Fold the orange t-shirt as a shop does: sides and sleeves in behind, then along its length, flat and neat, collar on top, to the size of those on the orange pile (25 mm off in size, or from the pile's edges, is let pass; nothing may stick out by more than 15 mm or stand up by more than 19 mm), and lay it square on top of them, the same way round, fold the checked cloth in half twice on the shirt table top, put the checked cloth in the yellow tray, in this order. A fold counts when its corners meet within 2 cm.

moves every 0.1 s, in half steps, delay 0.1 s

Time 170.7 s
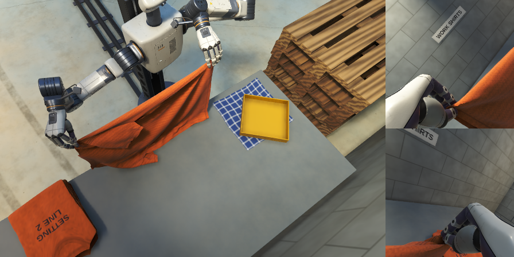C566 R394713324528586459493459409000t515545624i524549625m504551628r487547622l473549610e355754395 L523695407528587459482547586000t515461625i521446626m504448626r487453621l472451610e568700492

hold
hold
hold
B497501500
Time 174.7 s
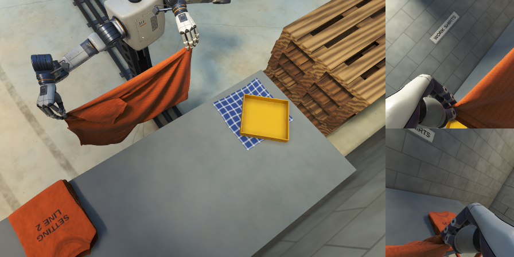C566 R370726359528586458493458409000t515545624i524549625m504551628r487547622l473549610e325759442 L502710441529586458482548586000t515461625i521446626m504448626r487453621l472451610e544711532

R516558472 L527566463
R519558473500500500500 L527566463e510536497
R517556474 L526564466497500499500
R516548476 L524556470
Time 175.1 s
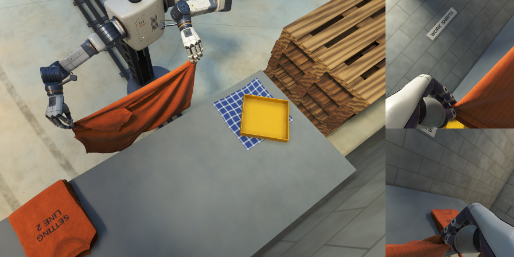C566 R374738354528586458493458409000t515545624i524549625m504551628r487547622l473549610e324763444 L507724433529586458482548586000t515461625i521446626m504448626r487453621l472451610e546719530

R511540479 L520548474
R510530485 L514534480
R506522490 L511524487
L506512494499500498500
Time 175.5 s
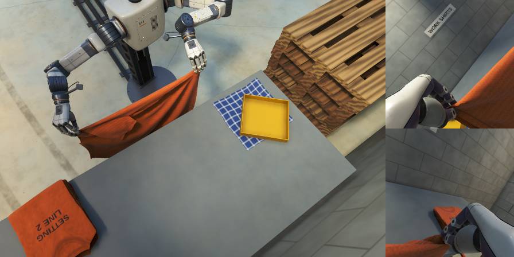C566 R377747349528586459493459409000t515544624i524549625m504551628r487547622l473549610e324764446 L511734427530585457482549585000t515461625i521446626m504448626r487453621l472451610e547726529

R500504500
R500500500
hold
hold
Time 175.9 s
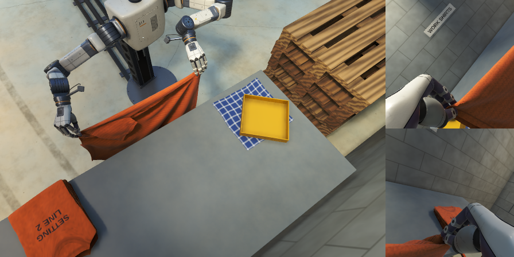C566 R377748349528586458493458409000t515544624i524549625m504551628r487547622l473549610e324764446 L512736426530585456483550585000t515461625i521446626m504448626r487453621l472451610e547727529

B503499500
B512498500
B526495500
R504502495503500501500 B540492500
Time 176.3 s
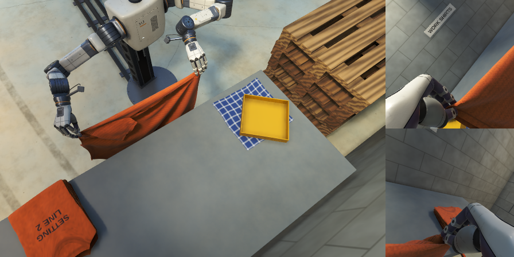C566 R378748348529586458493458409000t515544624i524549625m504551628r487547622l473549610e325764444 L512735425531585456483550585000t515461625i521446626m504448626r487453621l472451610e549727528

B551490500
B557489500
B559489500
B557489500
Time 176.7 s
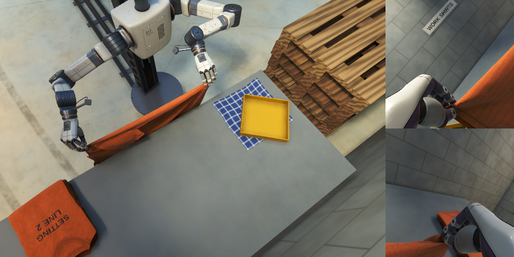C566 R390748330528587459493459409000t515544624i524549625m504551628r487547622l473549610e336763427 L525736407530585457483550585000t515461625i521446626m504448626r487453621l472451610e560727511

B552490500
B543492500
B530494500
B516496500
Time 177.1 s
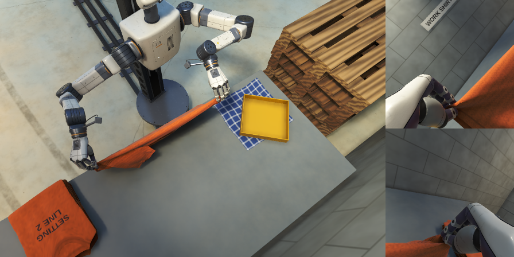C566 R403748310528587459493460409000t515544624i524549625m504551628r487547622l473549610e349763408 L538736388530585457483550585000t515461625i521446626m504448626r487453621l472451610e573727492

hold
hold
hold
hold
